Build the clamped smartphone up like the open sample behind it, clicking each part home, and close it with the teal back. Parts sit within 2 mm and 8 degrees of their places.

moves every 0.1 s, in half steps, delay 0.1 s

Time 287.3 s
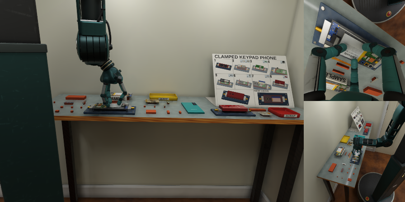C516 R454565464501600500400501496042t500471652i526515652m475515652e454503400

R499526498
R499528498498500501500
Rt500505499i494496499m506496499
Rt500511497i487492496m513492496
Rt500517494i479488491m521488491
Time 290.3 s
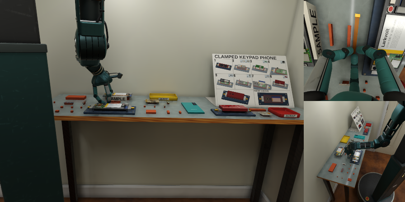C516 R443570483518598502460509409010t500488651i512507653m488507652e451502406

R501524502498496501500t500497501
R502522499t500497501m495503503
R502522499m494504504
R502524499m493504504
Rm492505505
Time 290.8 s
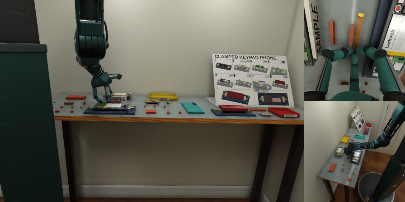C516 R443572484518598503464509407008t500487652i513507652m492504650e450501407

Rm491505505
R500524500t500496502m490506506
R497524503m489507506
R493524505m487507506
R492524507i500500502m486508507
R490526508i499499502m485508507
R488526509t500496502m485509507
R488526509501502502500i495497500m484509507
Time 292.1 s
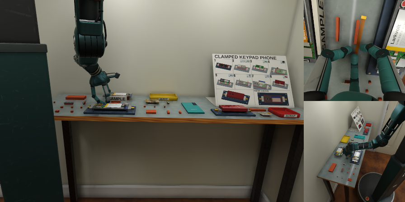C516 R440571487520598502465509407018t500485653i521512655m490506651e448500412

R491524503i483490494
R492512503503504508500i483490494m482510508
R496502499500506506500t500494500i495497496m475514507
R495496498501510508500i505503500m474515507
R492492496502514510500i511507502m475514505
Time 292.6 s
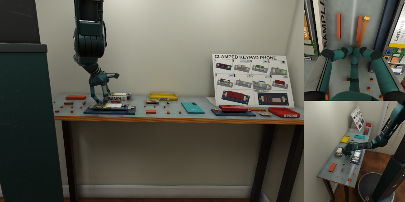C516 R438571487517599502463508408007t500485653i505503650m488507652e448501411

R492492495502516510500i511506503
R490492497501516508500
R491492499500516506500m497502500
R492494501500514506500m513492497
R494500500499512509500m517490496
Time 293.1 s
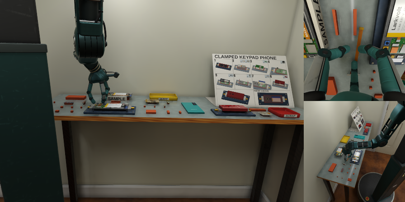C516 R436568487509600501450506413037t500480653i516509652m464521657e448501411

R493502498499512509500m515491496
R493504498500512506500
R493504498500512506500m504498499
R494504500498512507500m502499499
hold
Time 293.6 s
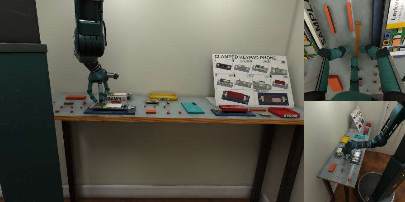C516 R434569487503600501441502419024t500480653i517510652m482511653e448500412

R498502501501504502500
hold
R499500498500500500500
R500500500
R498498501499504498500
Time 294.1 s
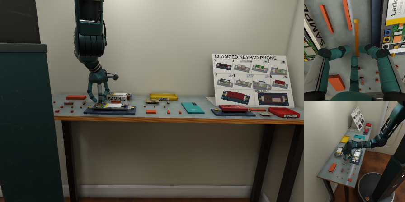C516 R433569487500600500438500422023t500480653i517510652m483510652e447500413

R496492501499516496500
R493486498500528494500
R490480497501540491500
R489476498502552489500t500501500
R487472498502560487500
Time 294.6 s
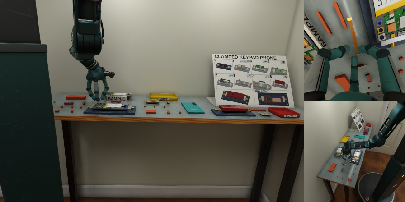C516 R432566486506600500421504439023t500480653i517510652m483510652e444499417

R486470497503562486500
R484470497505562485500
R487472498505558485500
R489474498506552487500
R490480497507540489500
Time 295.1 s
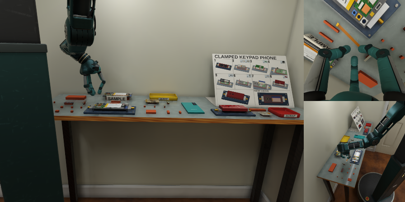C516 R428558486518598498402518490023t500481653i517510652m483510652e435492429

R493486498504530492500
R497492499502518495500
R500496500
hold
hold
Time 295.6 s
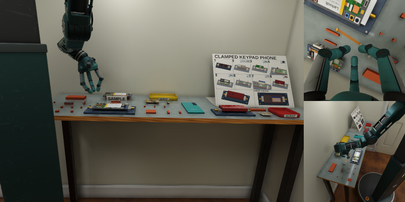C516 R427555485523597497403523510023t500481653i517510652m483510652e431487434

hold
R500504500
R500518500e500518500
R500536500e500536500
R500546500e501544502
R500548500e499542503
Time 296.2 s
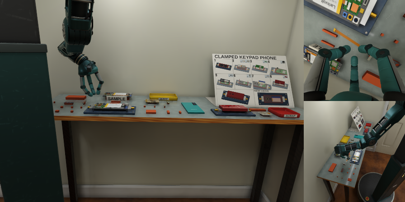C516 R427561485523597497403523510023t500481653i517510652m483510652e430491434

R500542500e500542500
R500528500e501540497
R500512500
hold
hold
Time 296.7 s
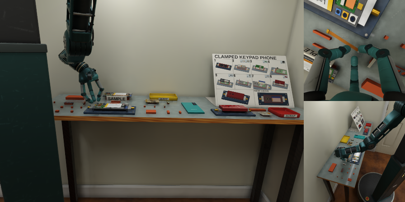C516 R427568485523597497403523510023t500481653i517510652m483510652e431501434

hold
hold
R500512500
R500522500
R500524500500502500500
R500522500
